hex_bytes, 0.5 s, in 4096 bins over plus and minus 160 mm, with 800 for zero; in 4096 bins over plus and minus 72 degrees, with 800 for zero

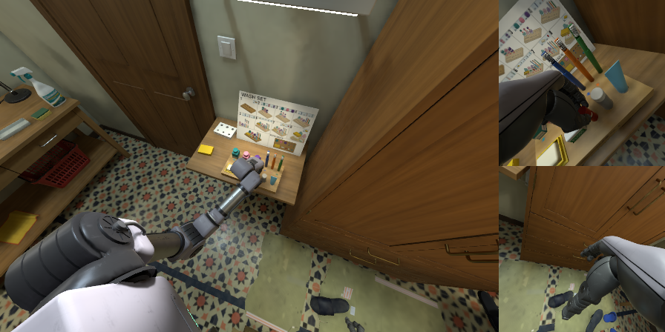R 310 772 -224, 0 100 0, 71 0 70, 96, tips 15 -12 123, 26 105 124, 5 106 125, -16 106 122, -40 102 103. L 39 776 404, 0 100 1, -57 1 -82, 11, tips 15 -32 124, 21 -58 125, 5 -58 125, -12 -43 56, -28 -39 51. Base. Head 45 60. Camera 856, 0 87 50, 100 0 0

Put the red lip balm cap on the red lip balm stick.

8008008008008008000008008008008008008008008008008008008008008008007FE801857800800800FFF8017E97F38008008008008008008008008007FD7F37F8800800800800800
